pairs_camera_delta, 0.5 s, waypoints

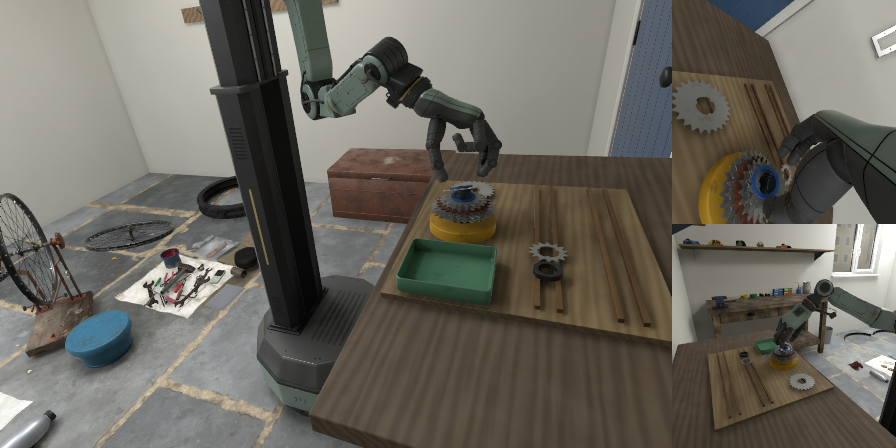R 251 -106 795, 14 99 5, 98 -14 -11, 57, tips 19 18 149, 31 94 150, 8 94 150, -13 48 80. Base. Camera 1298, -12 -87 -48

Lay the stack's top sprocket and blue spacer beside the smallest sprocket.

position x=-1 y=+18 z=+4 rotation rx=+0.3 ry=+0.0 rz=+0.2 grip=-1 thumb thumb_x=+0 thumb_y=+1 thumb_z=+0 index index_x=+0 index_y=+0 index_z=+0 middle middle_x=+0 middle_y=-1 middle_z=+0 ring ring_x=+0 ring_y=+0 ring_z=+0 | base forward=+0 left=+0 turn_left=+0.0
